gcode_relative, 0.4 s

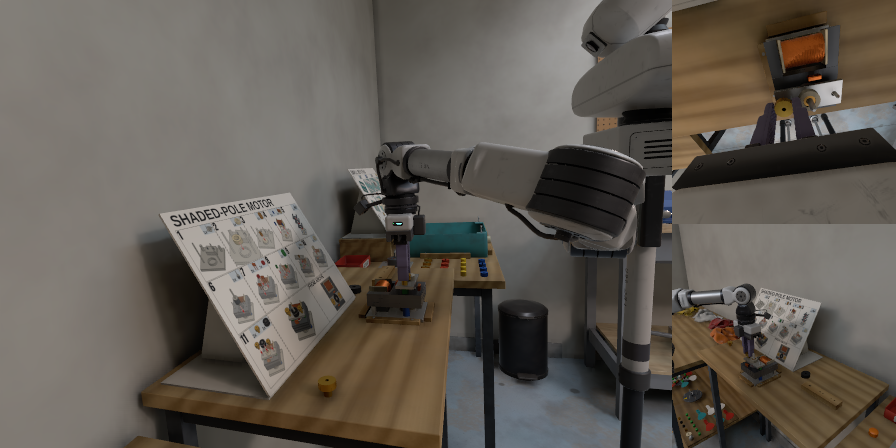R 587 64 98, 0 -1 -100, 3 -100 1, 23. Base. Camera 470 806 304, 32 -94 -13, -95 -31 -7

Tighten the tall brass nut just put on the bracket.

G91 G1 X0.0 Y0.0 Z0.0 A0.0 B0.0 C0.0 S38.4
